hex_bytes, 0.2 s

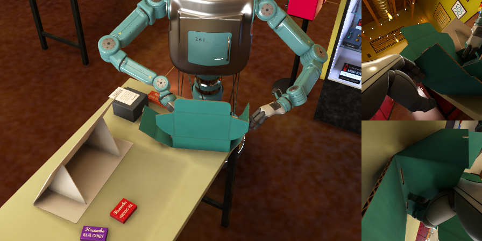R -29 1354 1262, -23 58 -78, 97 9 -22, 0, tips 15 34 122, 20 46 123, 3 47 124. L 281 1297 1261, -60 75 -29, 54 64 54, 50, tips 15 -14 125, 21 -79 126, 4 -79 125. Base. Camera 1385, 0 71 71, 100 1 0

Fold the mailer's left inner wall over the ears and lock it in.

800800800800800800FFF8008008008008008008008008008227D881F8207FC8357A5800800800800800800800800800800800800
